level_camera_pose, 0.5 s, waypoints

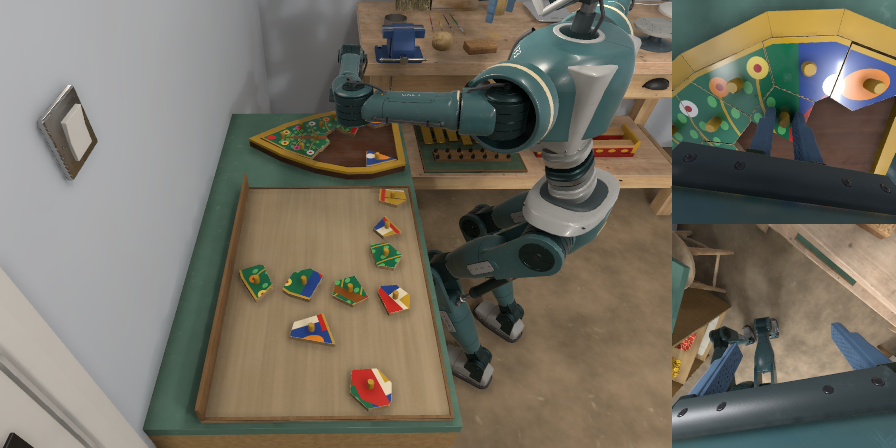R 494 512 1410, 0 100 0, 69 0 72, 110. L 39 755 1191, -1 100 1, 96 2 -27, 22. Base. Camera 801, 0 71 71, 100 0 0
R623628602500600500569500572110 L510689548499600501596502473022 B500500500

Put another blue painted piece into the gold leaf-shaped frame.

L510684547499600501596501473028
